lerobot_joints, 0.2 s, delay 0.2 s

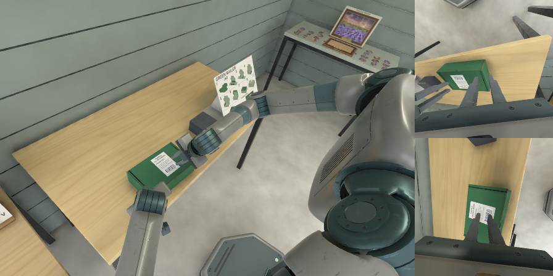R joints 50 13 -83 103 21 -96 0, 584 16 149, 50 -5 -86, -86 11 -50, 21. L joints 36 55 -63 119 45 -57 51, 548 218 161, 40 -35 -85, 24 93 -27, 29. Torso joints 934. Base. Camera 252 479 910, 29 -62 -73, -82 -55 14
{"right_j1.pos": 50.4, "right_j2.pos": 13.3, "right_j3.pos": -82.8, "right_j4.pos": 103.5, "right_j5.pos": 21.4, "right_j6.pos": -95.6, "right_j7.pos": -0.2, "right_grip.pos": 17, "left_j1.pos": 36.2, "left_j2.pos": 55.2, "left_j3.pos": -63.1, "left_j4.pos": 119.4, "left_j5.pos": 45.1, "left_j6.pos": -56.6, "left_j7.pos": 51.1, "left_grip.pos": 22, "t1.pos": 933.5, "forward.pos": 0.0, "left.pos": 0.0, "turn_left.pos": 0.0}

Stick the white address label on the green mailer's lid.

{"right_j1.pos": 50.4, "right_j2.pos": 24.3, "right_j3.pos": -80.5, "right_j4.pos": 123.2, "right_j5.pos": 24.4, "right_j6.pos": -104.6, "right_j7.pos": 1.6, "right_grip.pos": 59, "left_j1.pos": 38.2, "left_j2.pos": 60.2, "left_j3.pos": -61.6, "left_j4.pos": 121.9, "left_j5.pos": 51.0, "left_j6.pos": -56.4, "left_j7.pos": 48.7, "left_grip.pos": 58, "t1.pos": 933.4, "forward.pos": 0.0, "left.pos": 0.0, "turn_left.pos": 0.0}
